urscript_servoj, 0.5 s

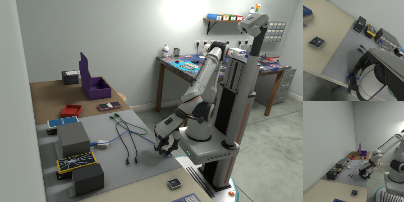R joints -39 -21 140 -42 43 51, 398 216 11, -8 7 -99, 100 -3 -8, 0, tips 24 53 155, 26 81 157, 9 63 93, -14 60 83, -31 58 75. Torso joints 291. Base. Camera 868 1001 727, -38 -82 -44, -92 38 8
servoj([-0.6780, -0.3707, 2.4441, -0.7280, 0.7576, 0.8941])
rq_move(255)
set_thumb([0.024, 0.053, 0.155])
set_index([0.026, 0.081, 0.157])
set_middle([0.009, 0.063, 0.093])
set_ring([-0.014, 0.060, 0.083])
set_little([-0.031, 0.058, 0.075])
set_torso([0.291])
set_base([0.000, 0.000, 0.0000])

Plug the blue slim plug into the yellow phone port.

servoj([-0.7253, -0.2642, 2.3660, -0.8907, 0.8530, 1.1804])
set_thumb([0.027, 0.068, 0.147])
set_index([0.029, 0.066, 0.148])
set_middle([0.009, 0.063, 0.092])
set_ring([-0.015, 0.060, 0.082])
set_little([-0.031, 0.058, 0.074])
set_base([0.000, 0.000, -0.0002])
